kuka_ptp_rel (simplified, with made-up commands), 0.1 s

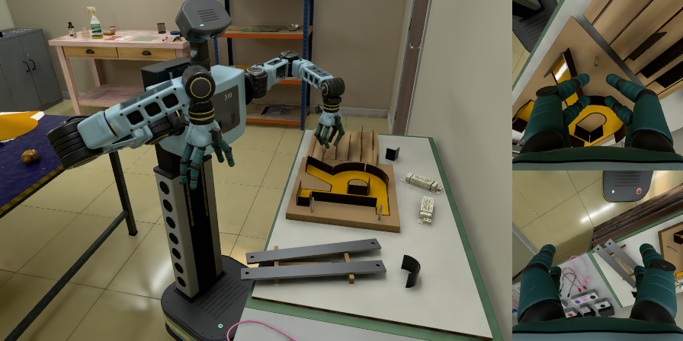R joints 128 73 -95 125 -62 109 146, 336 -270 326, 0 0 -100, 0 100 0, 112, tips 19 -66 131, 19 66 131, -19 66 131, -19 -66 131. L joints 84 104 -88 133 -91 86 98, 313 388 135, 0 0 -100, 36 93 0, 22, tips 19 19 131, 19 -19 131, -19 -19 131, -19 19 131. Torso joints 702. Base. Camera 957 -815 794, -56 66 -50, 77 63 -3

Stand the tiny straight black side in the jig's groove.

L: PTP_REL {A1 -0.32, A2 1.76, A3 0.12, A4 -3.21, A5 0.47, A6 -0.32, A7 -8.54}
L: GRIP(21.5)
